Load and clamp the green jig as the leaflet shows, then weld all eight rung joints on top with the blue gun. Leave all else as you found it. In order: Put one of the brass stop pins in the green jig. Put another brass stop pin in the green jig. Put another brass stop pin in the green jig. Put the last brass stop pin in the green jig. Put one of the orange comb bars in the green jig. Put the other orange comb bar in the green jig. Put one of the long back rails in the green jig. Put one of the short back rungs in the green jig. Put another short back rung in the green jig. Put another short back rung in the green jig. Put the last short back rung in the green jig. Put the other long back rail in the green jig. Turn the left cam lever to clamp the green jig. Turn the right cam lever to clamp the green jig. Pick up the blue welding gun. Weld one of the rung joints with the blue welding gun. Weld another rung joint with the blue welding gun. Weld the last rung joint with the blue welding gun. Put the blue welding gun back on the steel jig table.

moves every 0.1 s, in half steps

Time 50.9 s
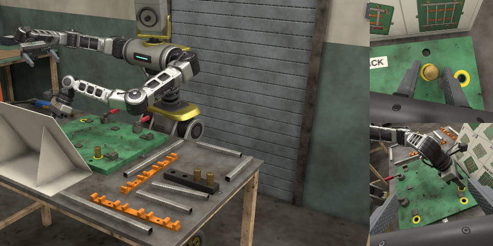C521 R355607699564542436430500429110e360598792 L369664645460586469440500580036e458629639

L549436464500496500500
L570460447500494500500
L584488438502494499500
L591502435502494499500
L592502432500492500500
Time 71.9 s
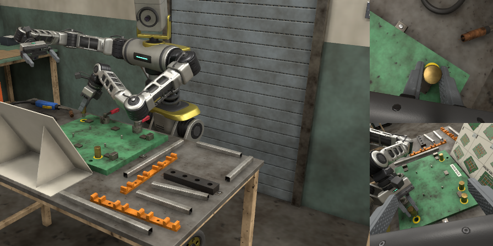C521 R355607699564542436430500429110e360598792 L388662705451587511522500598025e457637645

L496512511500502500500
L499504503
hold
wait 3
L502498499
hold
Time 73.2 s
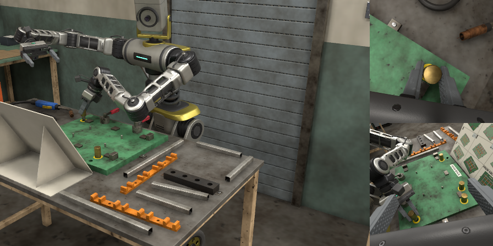C521 R355607699564542436430500429110e360598792 L388666707451587511522500597025e457639646

L501518502
L500516500
L500518500
L500516500
L501512502
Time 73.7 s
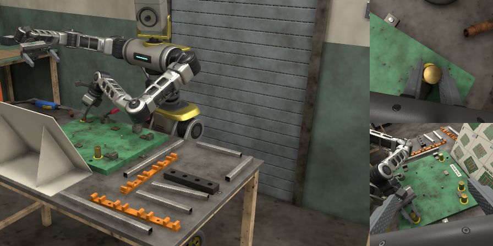C521 R355607699564542436430500429110e360598792 L387671707451587511523500597025e459641647

L503506501
hold
L500500500
hold
L500500500502500499511
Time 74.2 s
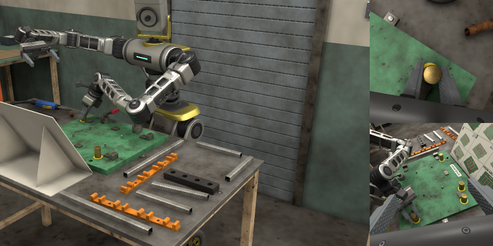C521 R355607699564542436430500429110e360598792 L388672707451587511523500597025e459642647

hold
hold
hold
L500496500
L500472500
L499444498498500501540
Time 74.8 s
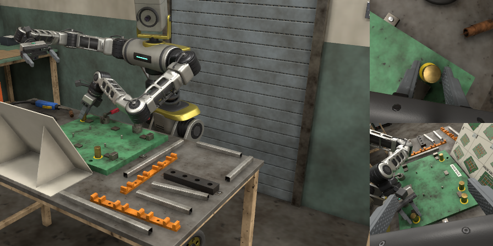C521 R355607699564542436430500429110e360598792 L388669707451587512522500597036e459641646

L503420492500498500540
L507410477500496500540
L517434443501490502512
L527466412499484503500
L531488397499480503500
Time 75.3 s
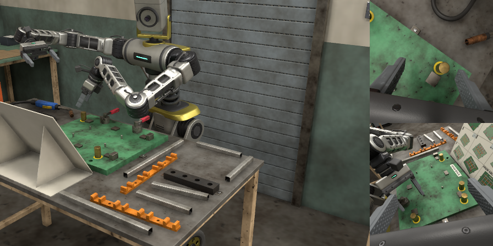C521 R355607699564542436430500429110e360598792 L391651695449586508515500599080e460633639

L532500394500480500500
L534504393500482500500
L534504393499482503500
L532504394499480503500
L532504394500480500500
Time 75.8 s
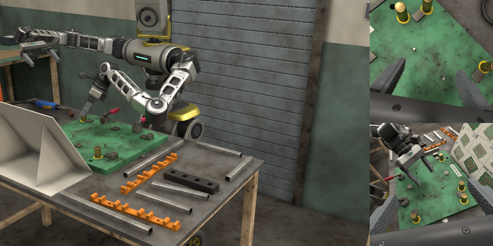C521 R355607699564542436430500429110e360598792 L400652665447585498497500600080e481634625

L535504395500480500500
L535504395499480503500
L535502395499480503500
L537502396499480503500
L539504395498480501500
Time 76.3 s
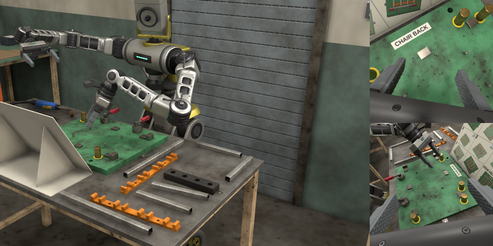C521 R355607699564542436430500429110e360598792 L410652637447584488478500598080e502632618

L542504396498480501500
L543504398499480503500
L542502396499478503500
L544502397498478501500
L545502399498478501500
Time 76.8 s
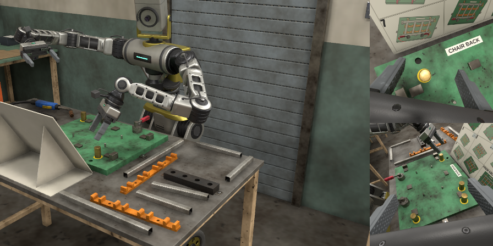C521 R355607699564542436430500429110e360598792 L421653611449583478461500592080e519628617

L547502398499478503500
L547504398499480503500
L548504400498480501500
L548502400498478501500
L550502399496478502500
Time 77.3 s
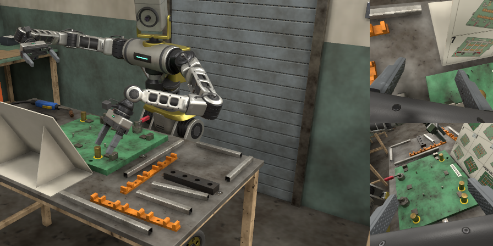C521 R355607699564542436429500429110e360598792 L434654583453582467443500582080e529625618

L551504401496478502500
L551504401499478503500
L551502401499478503500
L553502402496478502500
L551502403496478502500
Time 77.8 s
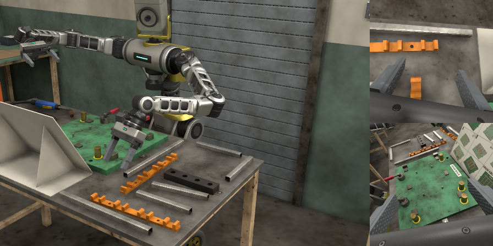C521 R355607699564542436429500429110e360598792 L450655553460580456426500567080e530623618

L552502405498478501500
L550502408498478501500
L543502422498482501500
L533502438498486501500
L528500447496488502500
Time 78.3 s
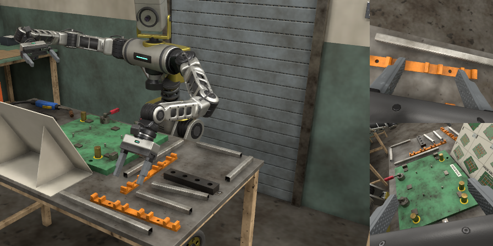C521 R355607699564542436429500429110e360598792 L462656530467580449415499553080e523622616

L524500453498490501500
L514500473498494501500
L505500491
L502500499499498498500
hold
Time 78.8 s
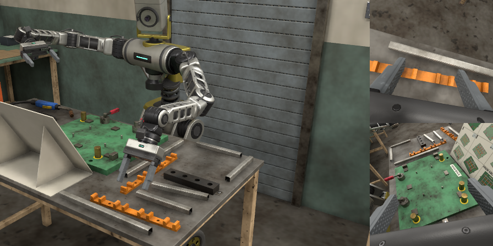C521 R355607699564542436430500429110e360598792 L466656523470579446413500549080e519621615

hold
hold
hold
L498522501
L498546501
L500558500
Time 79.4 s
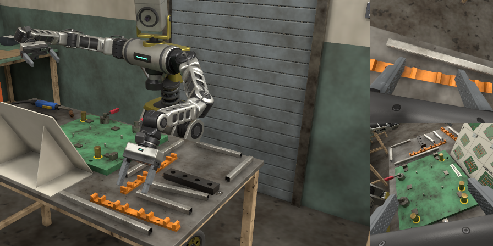C521 R355607699564542436430500429110e360598792 L466661524470579447413500549080e519622615

L500558500
L500556500
L500550500
L500540500
L500528500
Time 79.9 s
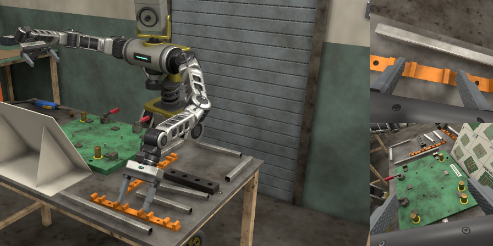C521 R355607699564542436430500429110e360598792 L466675524470579447413500549080e517627616

L500516500
hold
hold
L500498500498500501460
L500500500498500501460
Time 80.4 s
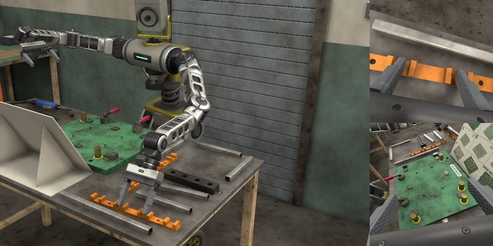C521 R355607699564542436430500429110e360598792 L466677524470579446413500549078e516628617

L500500500500500500460
L500500500500500500490
L500500500501500502490
L500500500501500502490
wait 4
L500470500
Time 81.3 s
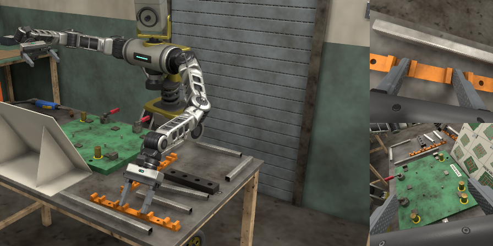C521 R355607699564542436430500429110e360598792 L466677524470579446413500549069e517628617

L500438500
L497402499
L497386508
L489396532
L481418558498502501500
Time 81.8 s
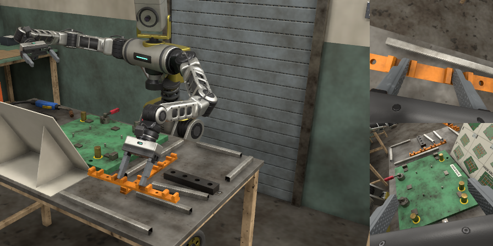C521 R355607699564542436430500429110e360598792 L465655527470579446413499548069e522621615

L471454584
L465480600500502500500
L464496607
L464496607
L464496607498504501500
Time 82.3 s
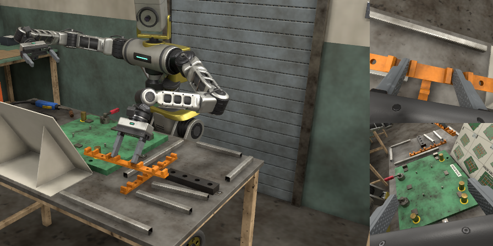C521 R355607699564542436430500429110e360598792 L455650556470579447413500549069e534621618

L462496606
L462496606
L459496606501502502500
L456496605501504502500
L454498604
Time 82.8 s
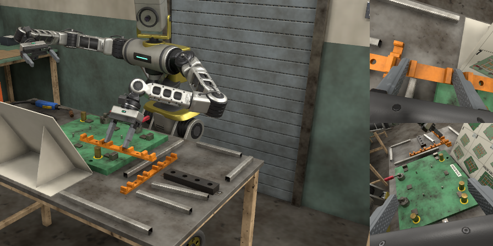C521 R355607699564542436430500429110e360598792 L446650581469579447414500551069e532624619

L451496603
L448496602
L446496601498504501500
L443496600e415522498
L440496597501504502500e413500494
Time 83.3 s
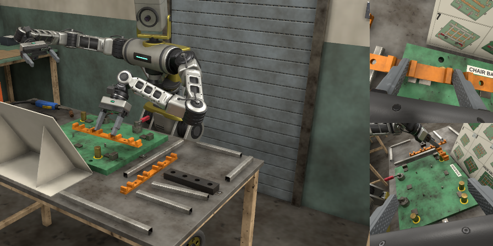C521 R355607699564542436430500429110e360598792 L430650611468579447415500552069e514631617

L439496595e410476492
L438496593e404466494
L438498593500504500500e398462504
L437506592e400460512
L441516585e408458517
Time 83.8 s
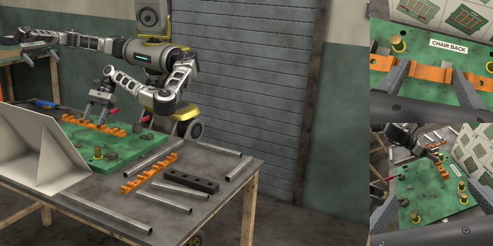C521 R355607699564542436430500429110e360598792 L412652636467579448416500554069e487622618

L456536567e433466516
L472554544e458480513
L488552521e479490508
L495536509e493500503
L499516503500502500500e500502500
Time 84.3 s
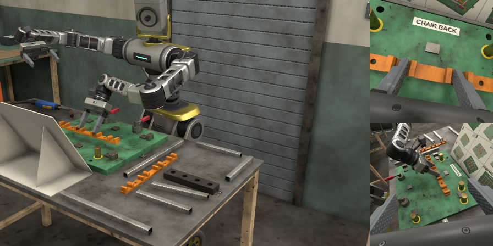C521 R355607699564542436430500429110e360598792 L407664645467579448416500554069e475618621

Le502500499
hold
hold
L503510501496500502500e497492499
L504522503e494490501
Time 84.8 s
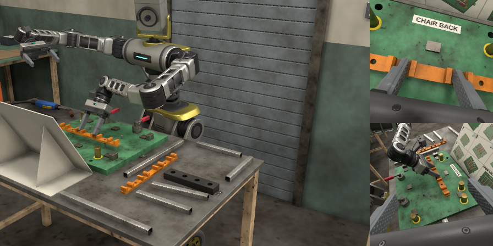C521 R355607699564542436430500429110e360597792 L407666645466578448416500555069e475617621

L504522503e497494499
L501516502e498502501
L503516501500500500500e499506503
L501514502e501508502
Le502502499
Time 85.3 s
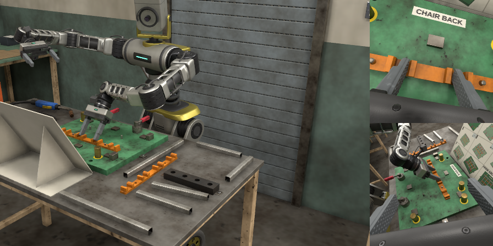C521 R355607699564542436430500429110e360598792 L407671645466578448416500554069e475618622

hold
hold
L500500500500500500511
hold
hold
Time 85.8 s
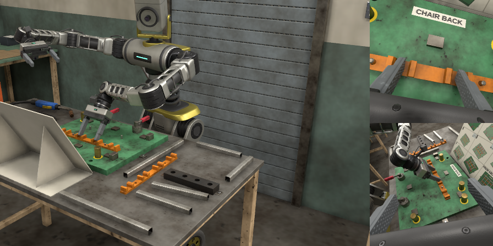C521 R355607699564542436430500429110e360598792 L407671645466578448416500554080e475618622

hold
L502488499
L504462498
L511450486500508500500
L523456465502522499500
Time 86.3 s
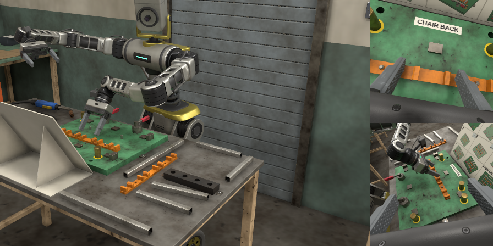C521 R355607699564542436430500429110e360598792 L409664643464578449419500558080e477615620

L534472446503530496500
L538486440504534494500
L541494441504536494500
L543496442503536496500e615478486
L543496442503536496500e608474495
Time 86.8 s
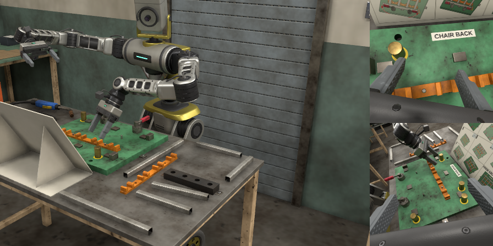C521 R355607699564542436430500429110e360597792 L419660628454581464439501580080e506608612

L544496444502536495500
L545496446502534495500
L549496450502534495500
L553496453502536495500
L554496455499536494500
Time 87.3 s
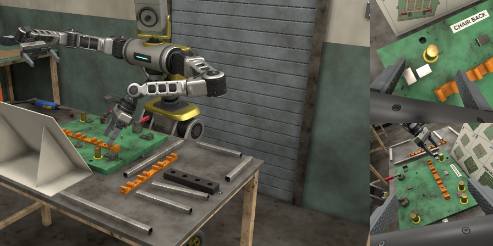C521 R355607699564542436430500429110e360598792 L434659612449584484472501596080e531603615

L555496457499536494500
L556496458500536496500
L556496460500538496500
L560496463499538494500
L561496465499536494500
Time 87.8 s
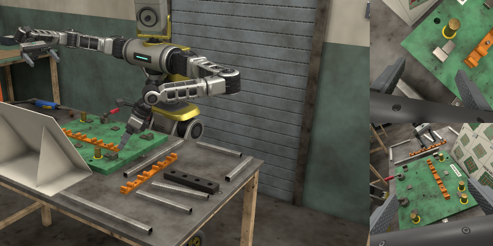C521 R355607699564542436430500429110e360598792 L450658601450587501506502600080e545603621

L562496467499536494500
L563496466498536492500
L563496466498536492500
L562498468499536494500
L559498470500532496500
